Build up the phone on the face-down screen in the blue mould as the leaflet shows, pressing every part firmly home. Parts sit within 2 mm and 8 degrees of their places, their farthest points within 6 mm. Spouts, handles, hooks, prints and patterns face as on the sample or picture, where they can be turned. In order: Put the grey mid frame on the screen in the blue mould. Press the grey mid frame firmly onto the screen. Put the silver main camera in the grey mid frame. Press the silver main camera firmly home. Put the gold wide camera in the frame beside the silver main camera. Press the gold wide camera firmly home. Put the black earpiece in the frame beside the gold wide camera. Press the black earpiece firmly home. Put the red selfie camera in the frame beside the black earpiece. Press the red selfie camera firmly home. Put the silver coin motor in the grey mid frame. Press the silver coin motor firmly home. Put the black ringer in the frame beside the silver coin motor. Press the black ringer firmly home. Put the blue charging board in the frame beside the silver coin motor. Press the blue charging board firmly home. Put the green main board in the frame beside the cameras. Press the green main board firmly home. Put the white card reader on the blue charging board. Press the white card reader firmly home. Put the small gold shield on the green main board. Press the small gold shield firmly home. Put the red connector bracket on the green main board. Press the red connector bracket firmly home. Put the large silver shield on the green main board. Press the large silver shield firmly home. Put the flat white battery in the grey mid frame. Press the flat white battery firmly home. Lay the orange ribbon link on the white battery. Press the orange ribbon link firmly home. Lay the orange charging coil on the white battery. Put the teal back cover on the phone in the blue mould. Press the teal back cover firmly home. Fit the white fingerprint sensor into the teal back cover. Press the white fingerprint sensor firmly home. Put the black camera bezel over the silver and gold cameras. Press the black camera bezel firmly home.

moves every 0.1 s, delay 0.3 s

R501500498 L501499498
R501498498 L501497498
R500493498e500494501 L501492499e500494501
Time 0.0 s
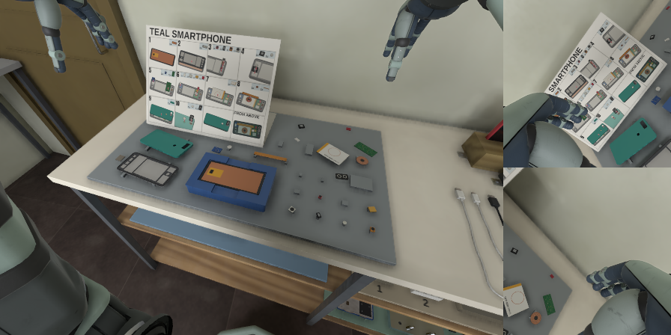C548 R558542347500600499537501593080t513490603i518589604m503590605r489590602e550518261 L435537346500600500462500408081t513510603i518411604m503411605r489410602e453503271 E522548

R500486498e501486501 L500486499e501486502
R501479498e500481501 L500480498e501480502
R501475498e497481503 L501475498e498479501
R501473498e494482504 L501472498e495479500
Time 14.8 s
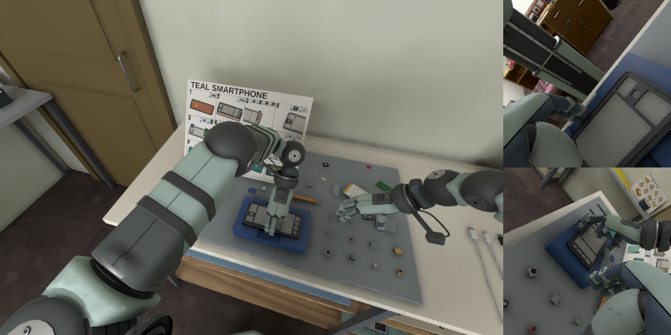C548 R569632320500600499405500532080t513490603i518589604m503590605r489590602e609552253 L517647332501600500530500595073t513504604i520419605m505418605r491464547e491563316 E522548

Lt501480501i500511501m500509500r500500499
L498500498t501478501i499513501m500510500
L499500498499499500500t500483501i499510501m500508500r500499498
L499500497499498500500t500487501i500508501m500505500r500499498
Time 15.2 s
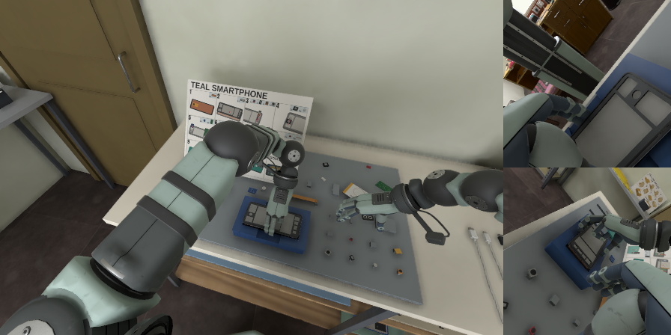C548 R568632320500600499405500532080t513490603i518589604m503590605r489590602e609552253 L516647332501600500530500595072t513503605i520419606m505418605r491465550e491563316 E522548

L498500497499498500500t500491501i500506501m500503500
L499500498t500493501i500505500m500502500
Lt500495501i500504500m500501500
L499501498t500495501r500501501
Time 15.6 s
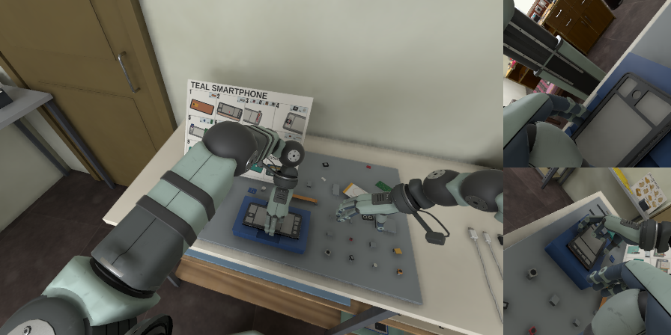C548 R568632320500600499405500532080t513490603i518589604m503590605r489590602e609552253 L516647332501600499529501596071t513503605i520419606m505419605r491464548e490563316 E522548

L498502498t500496501i500503501m500501500r500501502
L498502498t500496501m500499500r500501503
Lt500497500i500502500
Lt501493501i499504500m500502500r500500502
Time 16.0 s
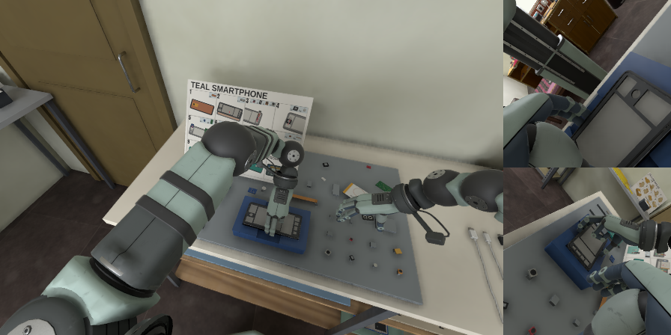C548 R568632320500600499405500532080t513490603i518589604m503590605r489590602e609552253 L516647331501600499528501596073t513504605i520419605m505418605r491464547e490564316 E522548

Lt501486501i499508501m500506500
Lt501482501i499510501m500508500r500500499
Lt500489501i500507501m500504500r500499498
L499498498t500493501i500505501m500502500
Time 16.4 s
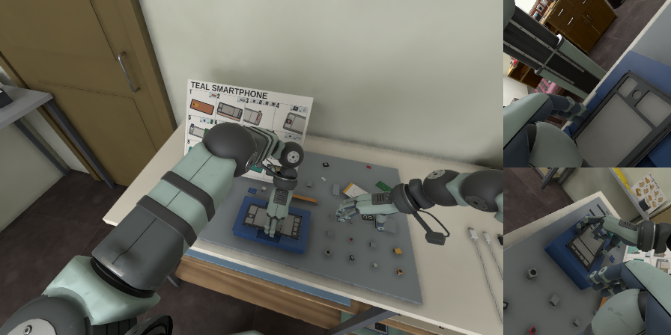C548 R568632320500600499405500532080t513490603i518589604m503590605r489590602e609552253 L516648331501600498528501596073t513504604i520419605m505417605r491465551e490564316 E522548

L499497498t500495501i500504501m500501500r500499498
L498496499t500496501r500500499
L498497499t500497500i500503500m500501500r500501501
hold
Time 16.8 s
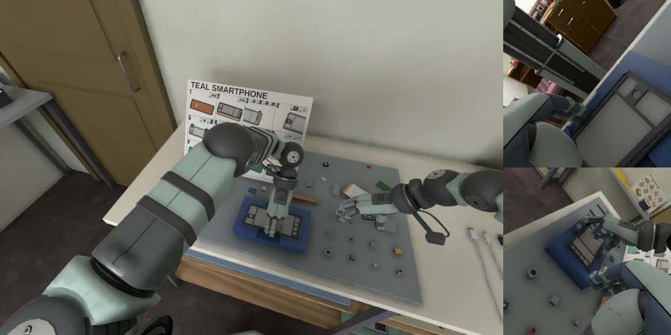C548 R568632320500600499405500532080t513490603i518589604m503590605r489590602e609552253 L516648331501600498528501596072t513503605i520419605m505418605r491464549e490564316 E522548

Lt501493501i499504500
Lt501495501
Lt501496501i500503501r500500501
Lt500497501i500502501m500499500
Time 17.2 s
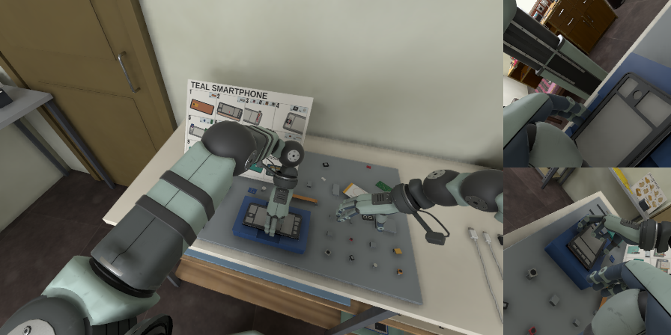C548 R568632320500600499405500532080t513490603i518589604m503590605r489590602e609552253 L516647331501600498528501596073t513504604i520419605m505418605r491465549e490563316 E522548

L498500498500500499500r500501502
L498500498499499498500t500497500
L498500499t500494501i500504500m500502500
L498501499t500489501i500507500m500505500
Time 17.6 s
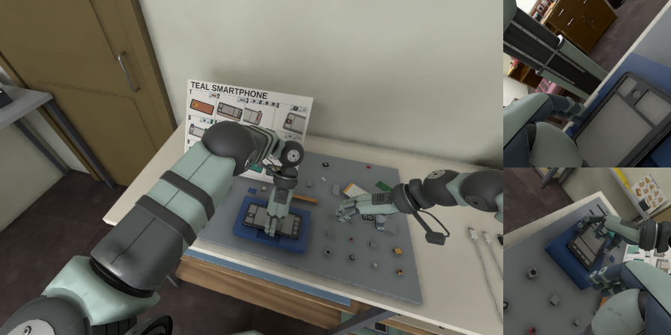C548 R568632320500600499405500532080t513490603i518589604m503590605r489590602e609552253 L516647331501600498528501596073t513504604i520419605m505418605r491465550e490563316 E522548

L499502499t500487501i500508501m500506500r500499498
L499502498t500490501i500506501m500503500
Lt500493501i499505501m500502500r500500498
Lt500495501i499504501m500501500r500499498
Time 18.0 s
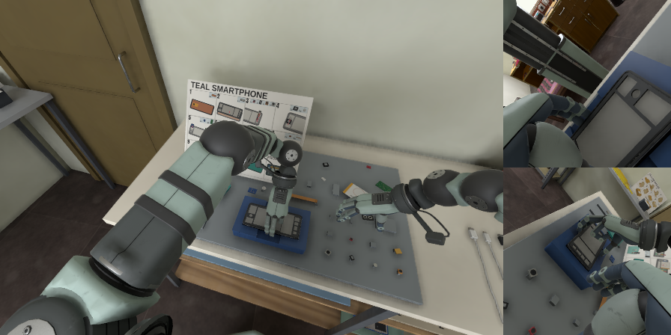C548 R568632320500600499405500532080t513490603i518589604m503590605r489590602e609552253 L516647331502600497527502596072t513503604i520419605m505418605r491466552e489564317 E522548

Lt500496501r500500499
Lt500497501i500503501m500500501r500500501
Lt500497500i500502500
Lt500499500i500501500m500501500r500500501
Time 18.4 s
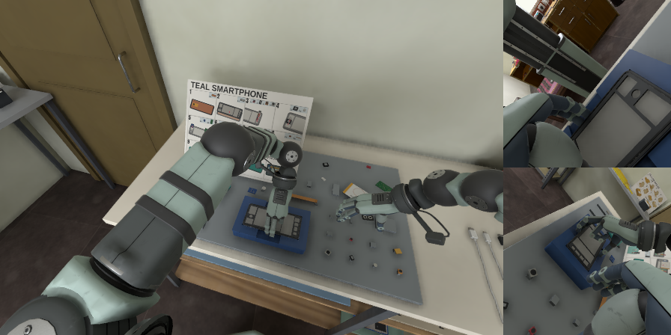C548 R568632320500600499405500532080t513490603i518589604m503590605r489590602e609552253 L516648331502600497527502596073t513504604i520419605m505418605r491465549e489564317 E522548

Lt500499500i500499500m500500499r500500499
Lt500501500
Li500499500m500499500
Lt500501500i500499500m500498500
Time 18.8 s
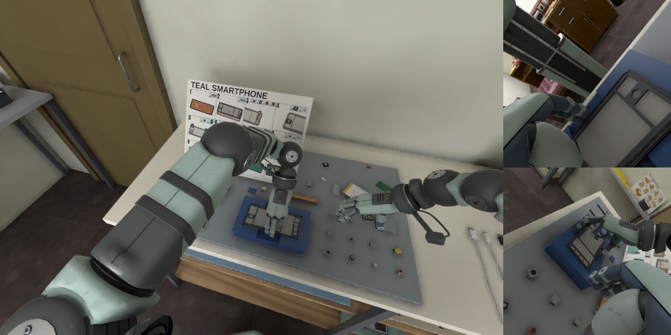C548 R568632320500600499405500532080t513490603i518589604m503590605r489590602e609552253 L516648331502600497527502596074t513504604i520418605m505418606r491465550e489564317 E522548

Lt500502500i500497500m500497500
Lt500503500i500496500m500496500r500500501
Lr500501504
Li500499500r500501505
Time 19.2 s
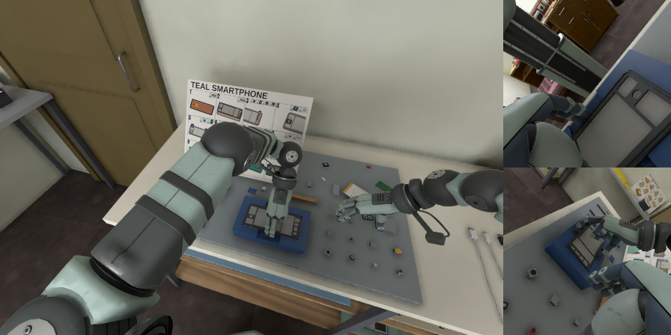C548 R568632320500600499405500532080t513490603i518589604m503590605r489590602e609552253 L516648331502600497527502596077t513506604i520416605m505416605r491465549e489564317 E522548

hold
Lr500500503
hold
hold
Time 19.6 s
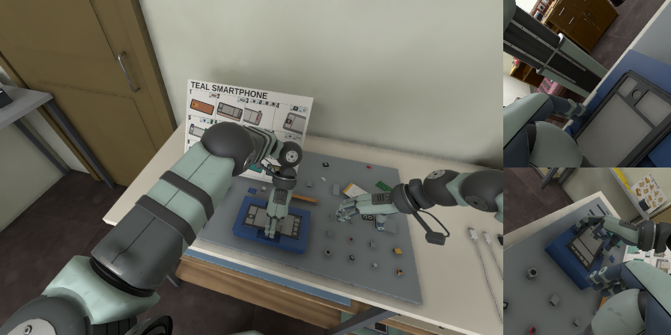C548 R568632320500600499405500532080t513490603i518589604m503590605r489590602e609552253 L516648331502600498527502596081t512508604i520413605m505413605r491466553e489564317 E522548

hold
Ri499500500m500490501r500495501
Ri497500500m500463490r500472498
Ri496500500m501451469r501448478
Ri496500500m502464462r502454460
Rm501484471r501476459
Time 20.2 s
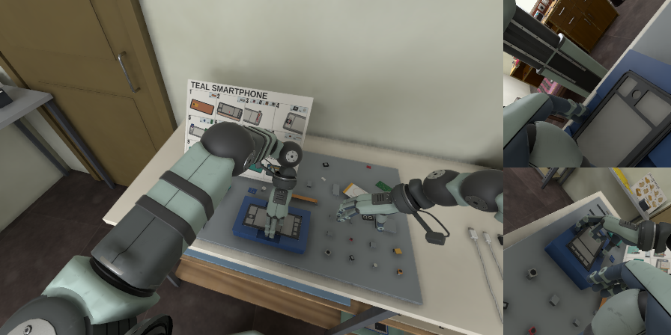C548 R568632320500600499405500532080t513490603i517589604m503583606r489586603e609552253 L516648331502600497527502596081t512508604i520413605m505413605r491466555e489564317 E522548

Rm501496488r501494477
Rm500498494r501499493
Rm500499496r500500496
R496500497500502500500t500503501i500493502m500500497 L498498499
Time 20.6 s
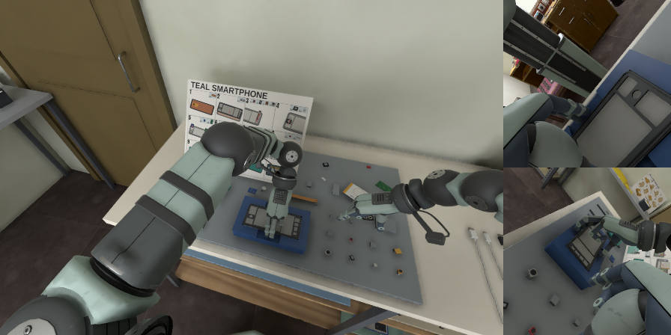C548 R568632320500600499405500532061t513490603i513589604m505538567r491534562e609552253 L516648331502600497527502596081t512508604i520413605m505413605r491466555e489564317 E522548

R490502494500504500500t500506501i500489497 L498495499
R484505490501508500500t500508500i500487493 L498492498
R480511486500512500500t500510495i500490488 L499490498
R479517485500515500500t500511489i500491489 L499491498500496499500
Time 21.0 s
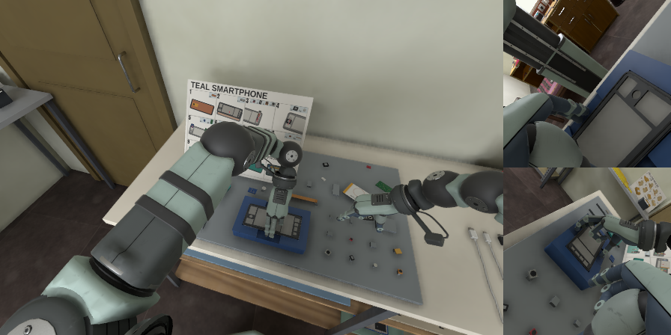C548 R567632319500600499406500534057t513491604i513585605m505537563r491534556e609552252 L516648331502600497527502596081t512508604i520413605m505413605r491466555e489564317 E522548

R479523486500517500500t500511488i501491494e507516498 L498494499498490498500
R481526487500518500500t500510491i501491498e505519501 L497497499496484498500
R484528490500518500500t500509496i501490500e502519505 L497497500495478497500
R489527493500515500500t501510498i501489500e500518507 L498496500494473497500
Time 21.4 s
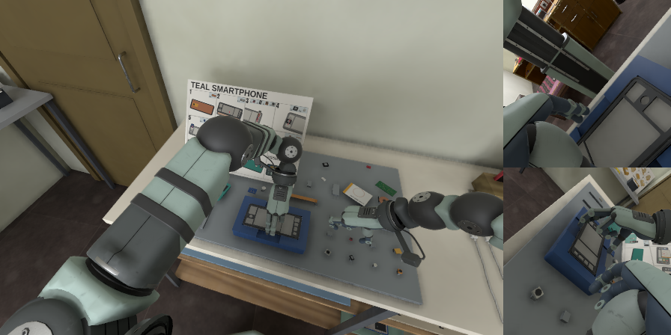C548 R559638314500600500414500551035t513505597i513569592m505537562r491534556e612554250 L516644331503600497523502597081t512508604i520413605m505413605r491466555e488561317 E522548

R493524495500511500500t501510499i501495500e499516507 L498495500492471497500
R497518497500507499500t501509500i501495500e499513506 L497496500491471498500
Rt501506500e499507504 L497496500491471499500
R499501499501501500500t500502500i500496499r500500499 L498496501492472499500
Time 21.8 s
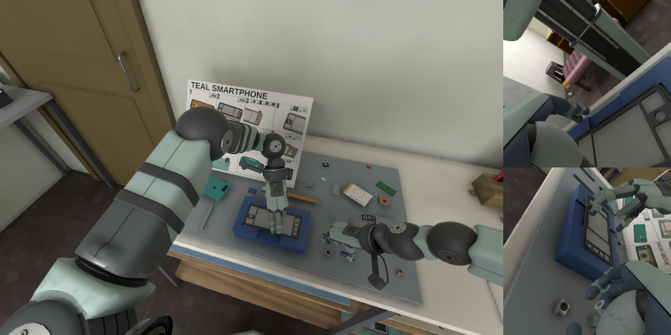C548 R554650310500600499428500570017t514517591i514556592m505537562r491534556e613562251 L516643331509599491489510599081t512508604i520413605m505413605r491466555e480559321 E522548

Rt500508495i502487493m500500498r500500498 L498497501492475499500
Rt500498500i499500500m501500500r500499500 L498497501493480500500
Rt500500501i499503502m500500501 L498498500495485500500
Rt500499502i499506503m500500501r500500501 L499499500497491500500
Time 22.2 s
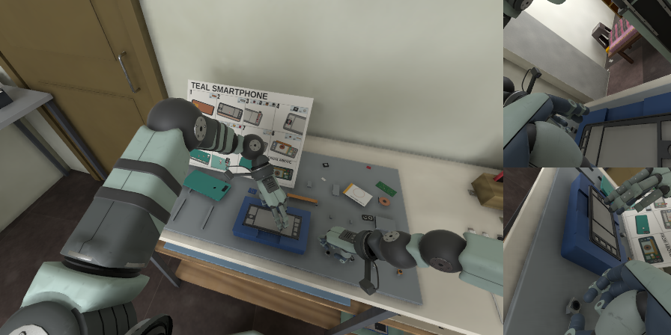C548 R553654309500600500432500573007t514524591i515552591m505537562r491534555e614566252 L516641332516597483450523583081t512508604i520413605m505413605r491466555e469558324 E522548

L499500500498496500500
hold
hold
hold
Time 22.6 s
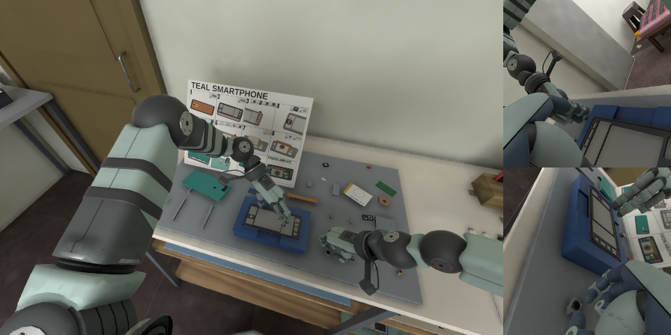C548 R553654310500600500432500573006t514526591i515552592m505537562r491533556e614566252 L516641333519596479435528570081t512508604i520413605m505413605r491466555e463557325 E522548

hold
hold
L500499498
hold
L500499499
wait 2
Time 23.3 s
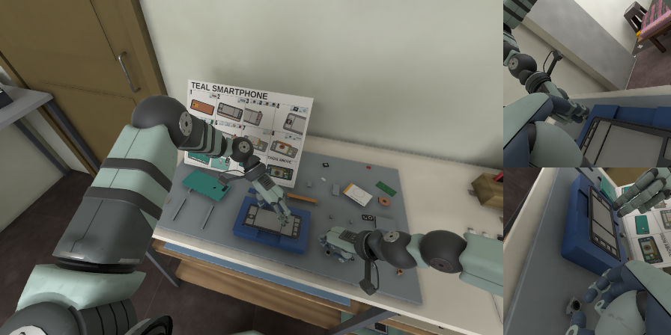C548 R553654310500600500432500573005t514526591i515553592m505537562r491534556e614566252 L516641333519596479435529570081t512508604i520413605m505413605r491466555e463557325 E522548

hold
Lt512494502i500495498m500498500r500500501
Lt537472498i501485493m500487498r500502511
Lt549447485i502474484m499476494r498482538
Lt535430468i502474481m499468486r495440541
Lt499429460i502480482m499473484r494415514
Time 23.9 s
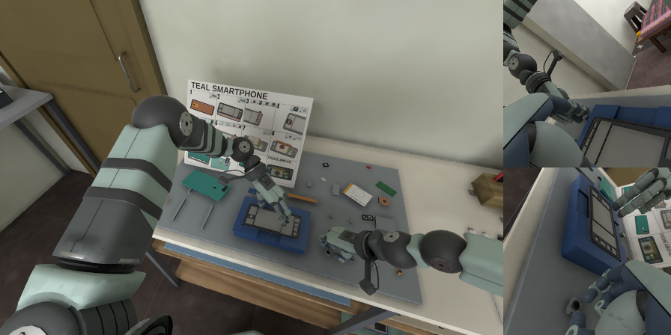C548 R553654310500600500432500573005t514526591i515553592m505537562r491534556e614566252 L516641333519596479435529570081t515507604i520412605m505412605r491466556e463557325 E522548

Lt483453472i501490490m499487490r496430487
Lt483479488m499495495
Lt494497500i497505505m499503502r500492493
Lt497509507i492528519m499528515r500514510
